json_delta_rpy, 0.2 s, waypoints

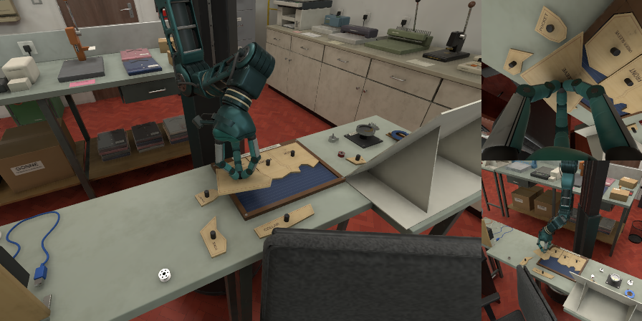R 322 270 89, 14 13 -98, -82 57 -4, 6, tips 0 -11 152, 10 6 152, -10 6 152. Base. Camera 750 432 463, -75 -28 -60, -33 94 -3

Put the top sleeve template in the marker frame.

{"arm": {"position": {"x": -21.4, "y": 30.6, "z": -17.3}, "rotation": {"roll": -5.6, "pitch": 5.4, "yaw": 11.8}, "grip": 0.00, "thumb": {"thumb_x": 0.0, "thumb_y": 13.2, "thumb_z": -6.6}, "index": {"index_x": -17.3, "index_y": -9.6, "index_z": -11.3}, "middle": {"middle_x": 16.5, "middle_y": -9.7, "middle_z": -10.3}}, "base": {"forward": -0.1, "left": 0.0, "turn_left": 0.0}}
